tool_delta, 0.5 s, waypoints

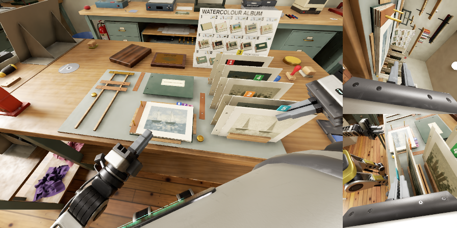R 307 271 209, -70 71 10, 14 0 99, 3. L -73 345 185, 55 -4 83, -7 -100 0, 10. Base. Head -20 52. Camera 433, 0 79 62, 100 0 0

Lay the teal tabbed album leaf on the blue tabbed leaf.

R531500472500500500497 L500500500500500500500
